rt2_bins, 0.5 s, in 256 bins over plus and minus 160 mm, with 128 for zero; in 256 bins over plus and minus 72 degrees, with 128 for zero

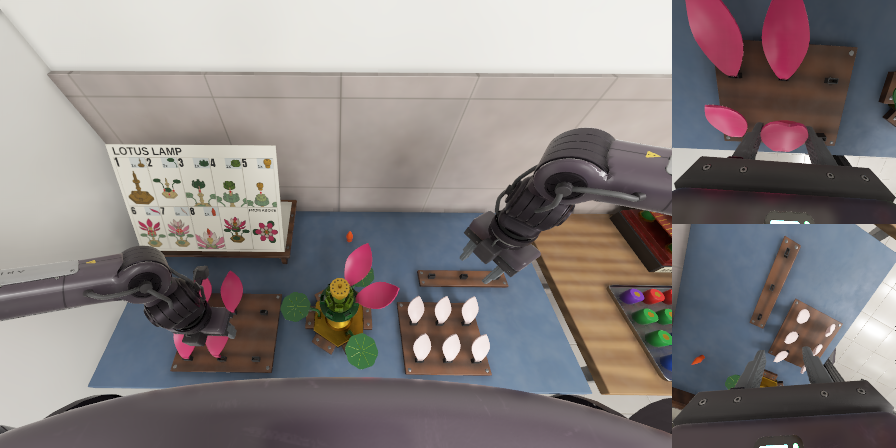R 384 -300 230, 0 0 -100, -86 -51 0, 52. L 284 279 84, 0 0 -100, -4 -100 0, 58. Base. Head 0 54. Camera 128 0 741, 58 0 -81, 0 -100 0

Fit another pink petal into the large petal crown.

0 128 128 128 128 128 128 134 126 54 186 126 129 53 143 128 128 128 128 128
